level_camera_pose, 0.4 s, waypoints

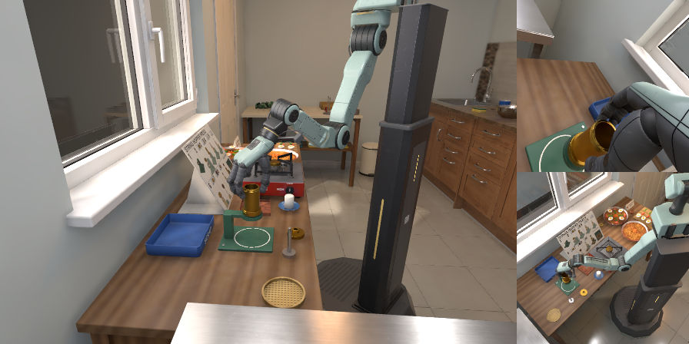R -23 384 871, -1 100 1, -89 -1 -46, 55, tips 20 19 148, 31 93 150, 8 93 150, -13 48 79. Base. Camera 561, 0 35 94, 100 1 0
R494596468499600501411499454055t500500500i500500500m500500500r500500500 B500500500

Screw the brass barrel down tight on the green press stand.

R494596468499600500451499413055
